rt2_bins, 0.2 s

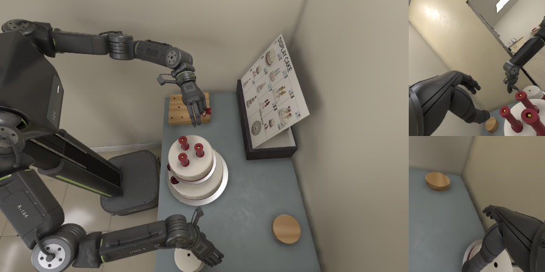R 529 -535 151, 8 22 -97, 49 -86 -15, 81, tips 13 -31 89, 17 110 90, 3 111 91, -10 111 88, -25 103 72. L 581 -194 415, 2 -58 -81, -12 80 -58, 44, tips 13 -11 105, 20 -68 106, 5 -67 105, -8 -34 55, -18 -33 50. Base. Camera 575 -541 953, 4 46 -89, 97 -22 -7

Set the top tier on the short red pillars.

0 126 129 129 128 128 128 0 128 128 128 128 128 128 128 128 128 128 128 128 128 128 128 126 129 129 128 128 128 114 128 128 128 128 128 128 128 128 128 128 128 128 128 128 128 128 128 128
